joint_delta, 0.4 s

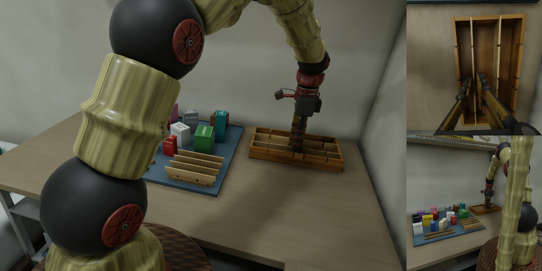R joints 37 32 24 71 0 53 64, 583 -409 59, -1 0 -100, 98 -18 0, 13. Torso joints 142. Base. Camera -209 -159 515, 87 7 -49, 9 -100 1

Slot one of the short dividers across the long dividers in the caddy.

R491455506536500503509500 B500500500
